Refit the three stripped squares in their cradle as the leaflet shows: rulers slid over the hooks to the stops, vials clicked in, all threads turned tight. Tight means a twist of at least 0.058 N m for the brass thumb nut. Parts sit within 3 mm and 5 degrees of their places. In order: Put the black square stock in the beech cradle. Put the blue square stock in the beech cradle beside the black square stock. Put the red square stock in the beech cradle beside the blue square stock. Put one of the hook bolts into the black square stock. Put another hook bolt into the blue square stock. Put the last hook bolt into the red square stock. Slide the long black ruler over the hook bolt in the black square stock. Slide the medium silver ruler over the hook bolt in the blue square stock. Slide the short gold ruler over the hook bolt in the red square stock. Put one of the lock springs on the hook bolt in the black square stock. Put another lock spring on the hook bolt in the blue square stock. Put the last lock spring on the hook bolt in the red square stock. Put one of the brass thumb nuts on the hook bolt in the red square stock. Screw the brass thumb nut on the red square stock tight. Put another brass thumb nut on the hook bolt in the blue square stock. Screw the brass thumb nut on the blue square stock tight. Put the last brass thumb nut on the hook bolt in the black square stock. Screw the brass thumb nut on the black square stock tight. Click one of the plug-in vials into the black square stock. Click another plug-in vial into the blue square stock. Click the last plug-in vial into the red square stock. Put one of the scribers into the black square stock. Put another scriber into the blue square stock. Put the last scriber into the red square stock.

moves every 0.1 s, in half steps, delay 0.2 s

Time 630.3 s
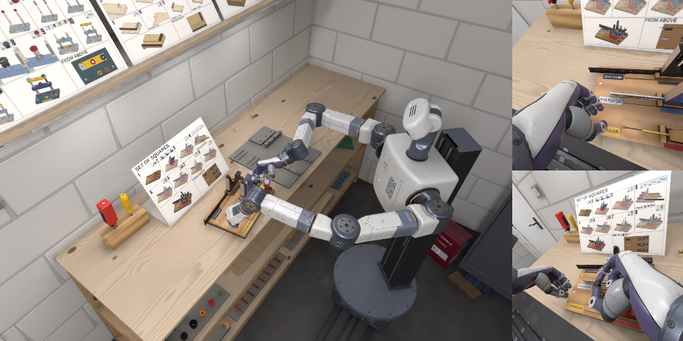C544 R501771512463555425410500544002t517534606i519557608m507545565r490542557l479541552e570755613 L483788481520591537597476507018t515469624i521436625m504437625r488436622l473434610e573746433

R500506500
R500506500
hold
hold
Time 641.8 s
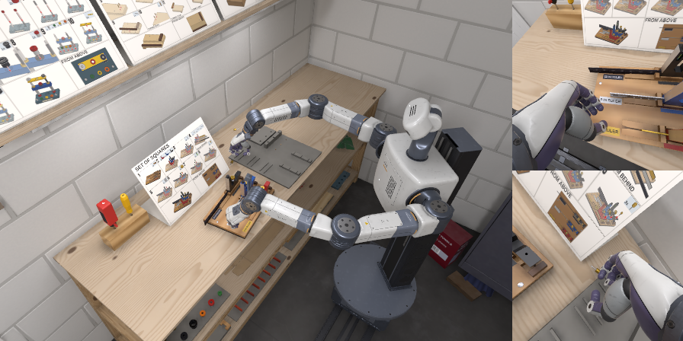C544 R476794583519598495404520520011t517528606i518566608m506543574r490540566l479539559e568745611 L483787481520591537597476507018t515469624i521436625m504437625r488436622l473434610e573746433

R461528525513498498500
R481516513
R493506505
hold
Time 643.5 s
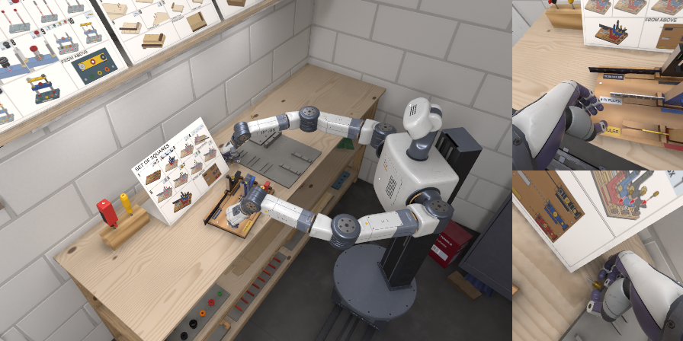C544 R468810586522597502407521529011t517528606i518565608m506543574r490540566l479539559e560751597 L483788481520591537597476507018t515469624i521436625m504437625r488436622l473434610e573746433

hold
Rt500505500i500496501
hold
Ri500496501
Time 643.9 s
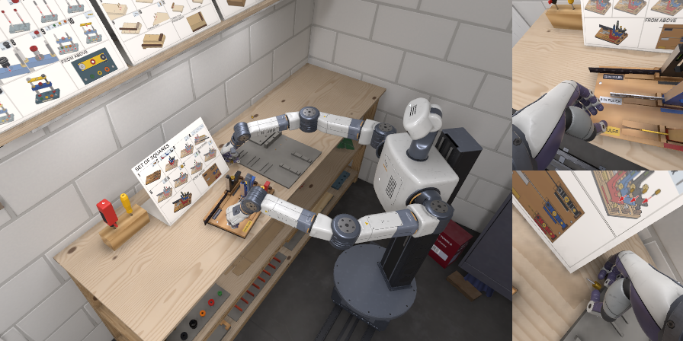C544 R467810586522598502407520529009t517529607i518564607m506543574r490540566l479539559e560751597 L483787481520591537597476507018t515469624i521436625m504437625r488436622l473434610e573746433

Rt500502500i500495501
R502504500
Rt500502500i500495500
R502504500t500503500i500495500
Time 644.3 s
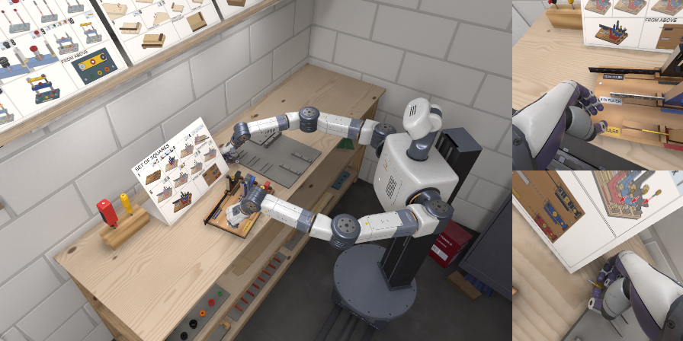C544 R467810586522598502407520529002t517534607i518558608m506543574r490540566l479539559e560751597 L483787481520591537597476507018t515469624i521436625m504437625r488436622l473434610e573746433

Rt500499499i500499499
Rt501501498i501498498m500500499r500500499l500500499
Rt501503498i501497498m500500497r500500497l500500497
hold
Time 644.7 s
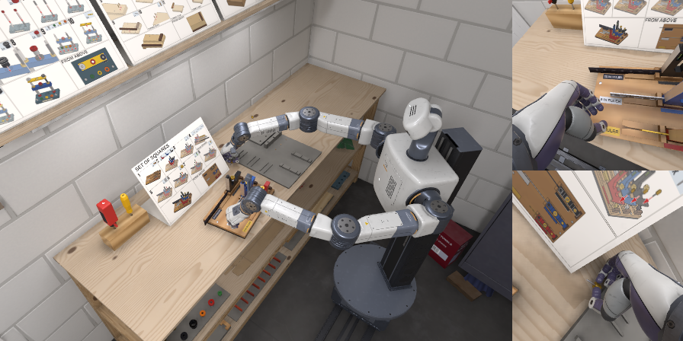C544 R468810586522597502407521529001t517533606i519556607m506543574r490540566l479539559e560751598 L483787481520591537597476507018t515469624i521436625m504437625r488436622l473434610e573746433

Rm500500497r500500497l501501497
R500502500m500500497r500500497
R500496500m500500497l500501498
R500488500m500500497r500500497l500500498
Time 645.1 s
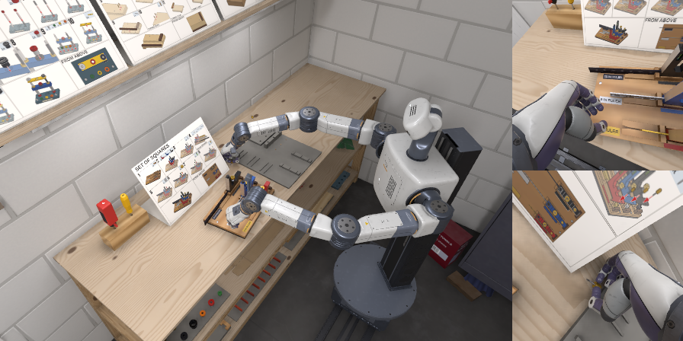C544 R468810586522597502407521529001t518534606i519556608m506543570r490540562l479540555e560751598 L483787481520591537597476507018t515469624i521436625m504437625r488436622l473434610e573746433

R500474500t500504498i500495498m500500497l500500498
R500464500
R500472500m500501498r499501499l500501499
hold
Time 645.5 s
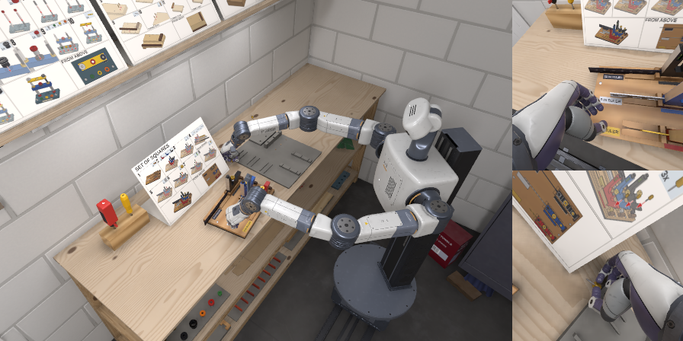C544 R468806586522597502407521529001t518534606i518556608m507543566r491540559l479540553e561749598 L483788481520591537597476507018t515469624i521436625m504437625r488436622l473434610e573746433

R500500500
Rr500501499
hold
R502486500t500506497i501494497m500500499r500501499l500500499
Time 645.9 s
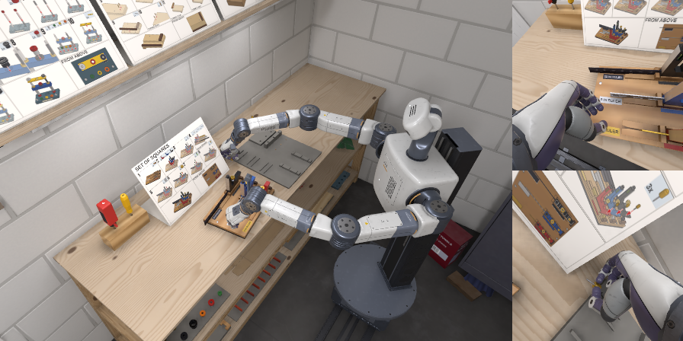C544 R468804586522597502407521529001t518534607i518556608m507544565r490541558l478541552e561748598 L483788481520591537597476507018t515469624i521436625m504437625r488436622l473434610e573746433

R504460501i501493497r500501499
R514446503506488499500t500507497m500501498
R531450506517466497500r500501499
R543468508525448497500i502493496
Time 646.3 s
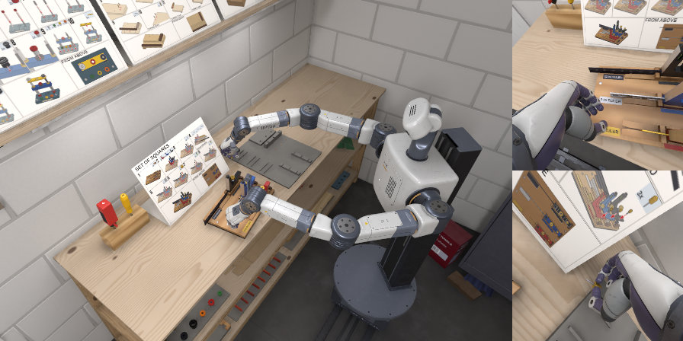C544 R469798586522597503406521527001t517534607i518556609m507545564r490542557l478541552e561746599 L483788481520591537597476507018t515469624i521436625m504437625r488436622l473434610e573746433

R541482508527438499500e534484557
R534492504526432501500e531490551
R530496504524430503500e537494552
R530498504520432504500e535504549
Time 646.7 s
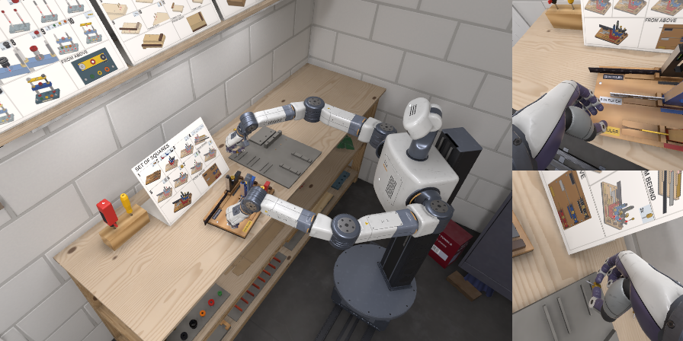C544 R476794589517594528402519493001t517534607i520556609m507545563r490543556l478541551e567742610 L483787481520591537597476507018t515469624i521436625m504437625r488436622l473434610e573746433

R529498506515432505500e543504553
R528500505511430506500e545504551
R527500507509428506500
R527500507505428505500
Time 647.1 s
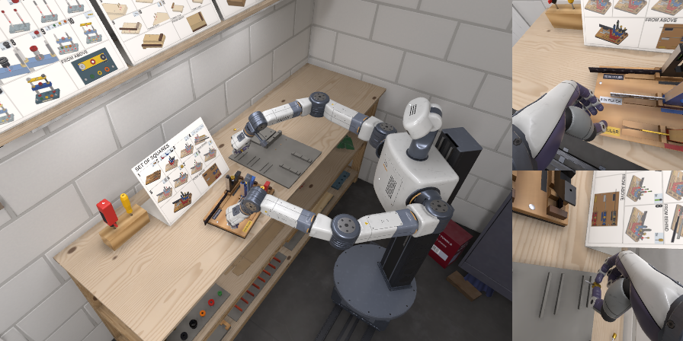C544 R481793590496590543415519451001t517534607i520556609m507545563r490543556l478541551e575743620 L483788481520591537597476507018t515469624i521436625m504437625r488436622l473434610e573746433

R527498509503428505500
R524500511500428502500
R524500511498428498500
R522502510497428493500
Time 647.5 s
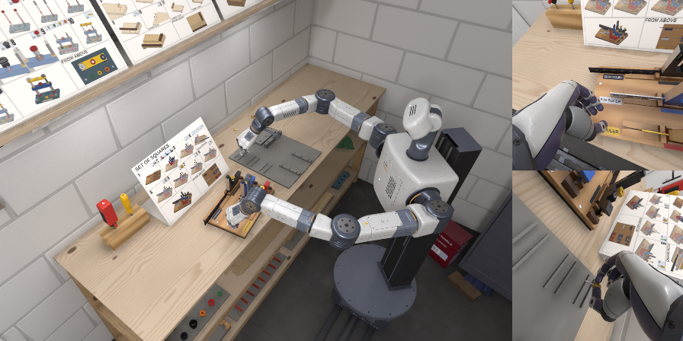C544 R485793591473588538447519418001t517534607i520556609m507545563r490543556l478541551e583746627 L483787481520591537597476507018t515469624i521436625m504437625r488436622l473434610e573746433

R522502510498428491500
R522502510498428489500
R520500510501428486500t502507497l500501499e472500478
R520502510503430482500e462496466
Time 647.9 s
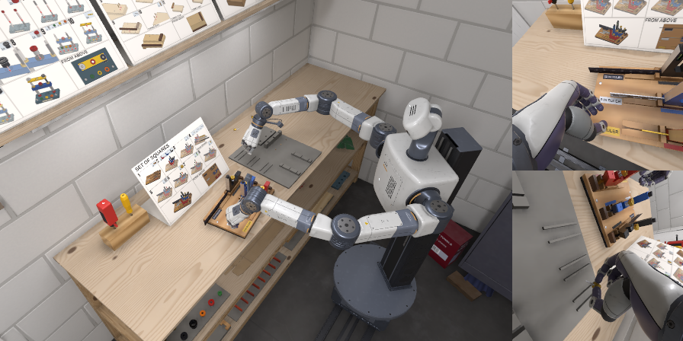C544 R489793593463591521492519402001t517534607i520556609m507545563r490543556l478541551e584748628 L483788481520591537597476507018t515469624i521436625m504437625r488436622l473434610e573746433

R520504510506430479500e452492454
R524506511510430478500e447494445
R524506511513432476500e450492442
R530514512517438477500e460494452 Le502498500
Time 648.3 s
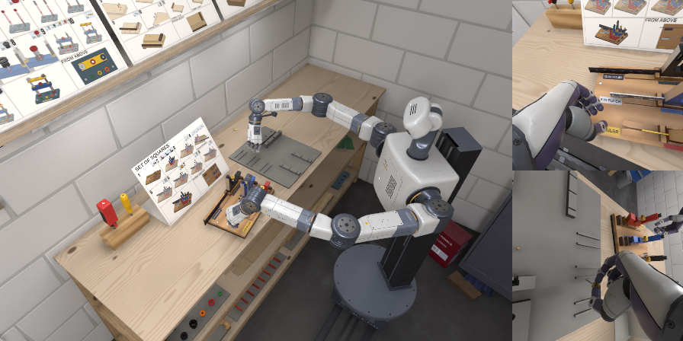C544 R494794594468594507540520411001t518534607i520556609m507545563r490543556l478542551e576747620 L483787481520591537597476507018t515469624i521436625m504437625r488436622l473434610e573746432

R538526513518446479500e477498469
R536538513515462485500
R521540508508480491500
R507534503
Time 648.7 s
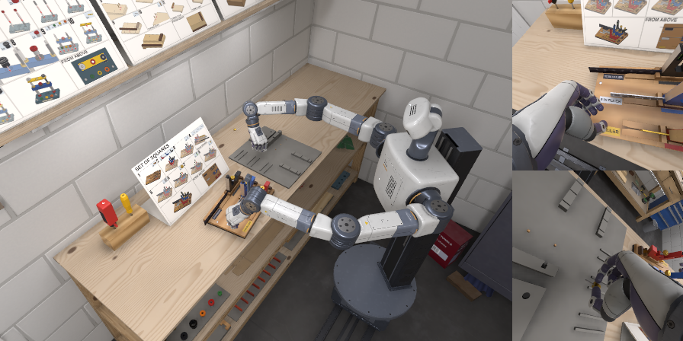C544 R501798597478597506571521433001t518534607i520556609m507545563r490543556l478542551e570747614 L483788481520591537597476507018t515469624i521436625m504437625r488436622l473434610e573746432

R500520500
hold
hold
hold
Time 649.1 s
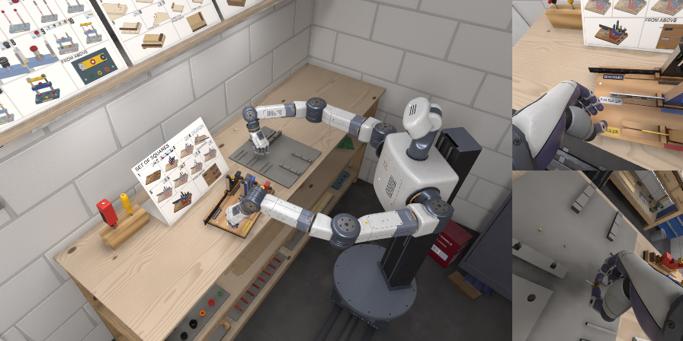C544 R502803597479598507573520435001t518534607i520556609m507545563r490543556l478542551e570749614 L483788481520591537597476507018t515469624i521436625m504437625r488436622l473434610e573746432

R500512500
R498524500502502502500
R498528500
R498520500
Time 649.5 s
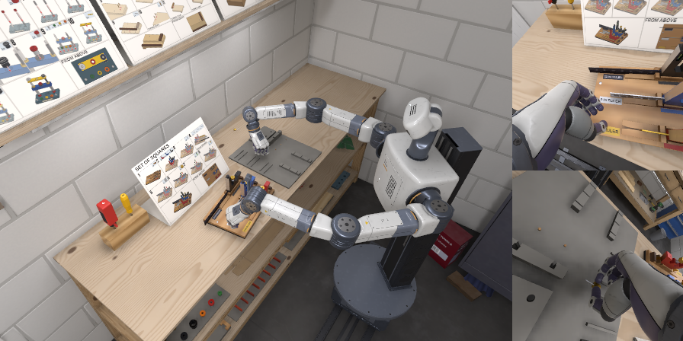C544 R502805597479597507573521435001t518534607i520556609m507545563r490543556l478542551e570750614 L483788481520591537597476507018t515469624i521436625m504437625r488436622l473434610e573746432

hold
hold
hold
hold
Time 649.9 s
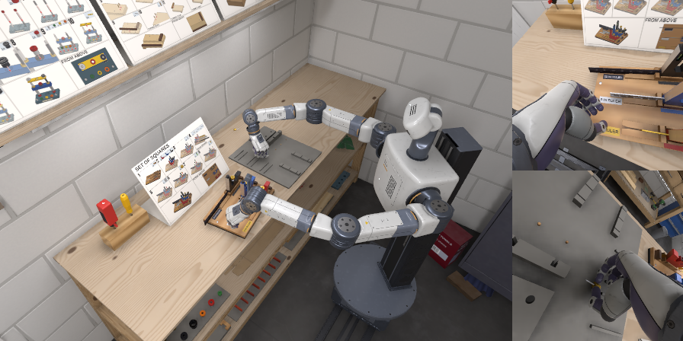C544 R501807597478597508573522435001t518534607i520556608m507545563r490543556l478542551e570751614 L483787481520591537597476507018t515469624i521436625m504437625r488436622l473434610e573746432

Rt501504498i500497498
Rt499500500i500500501
Rt500498500i500502500
R500502500t500495501i500505500
Rt500493501i499509499m500499503r500499502l500499501
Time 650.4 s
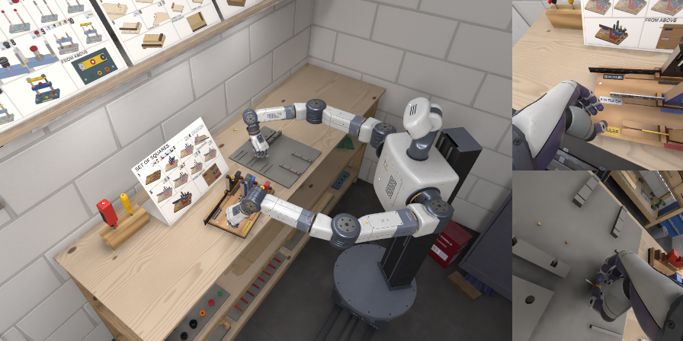C544 R501807597478597508573522435002t518534607i520556609m507545563r490543556l478542551e570751614 L483787481520591537597476507018t515469624i521436625m504437625r488436622l473434610e573746432

Rt500496500i499510500m500499506r500500504l501497503
Rt500500499i498508500m500500506r500499504l501498506
Rt500502499i498505501m500500506r500497504l500499503
R500498500i498503501m500499505r500498504l500500502
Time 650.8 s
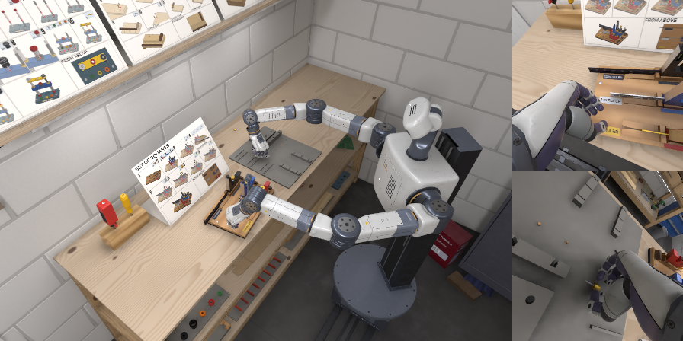C544 R501807597478597508573521435011t518528607i519564607m507544567r490542559l478540553e570751614 L483787481520591537597476507018t515469624i521436625m504437625r488436622l473434610e573746432

R500492500i498502501m500499504r500499505l500500502
R500476500
R500458500i500498500
R500458500i500497500l500500502
